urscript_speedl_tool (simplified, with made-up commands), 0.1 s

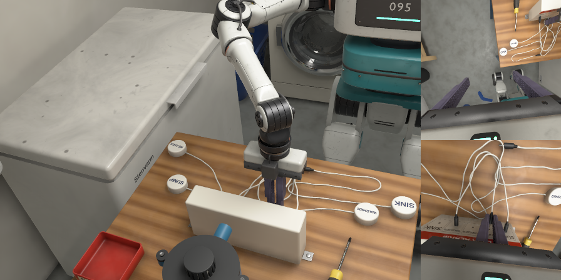R 43 827 677, -4 100 -8, 91 0 -41, 10. L 461 539 694, 0 100 0, -91 0 42, 128. Base. Camera 894, -9 66 75, 99 14 0

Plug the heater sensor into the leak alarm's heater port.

right: speedl(in_tool([-0.023, 0.001, 0.001, 0.00, 0.00, 0.00]), a=5)
right: rq_move(255)
left: speedl(in_tool([0.000, 0.000, 0.000, 0.00, 0.00, 0.00]), a=5)
left: rq_move(0)
set_base([0.000, 0.000, 0.00])
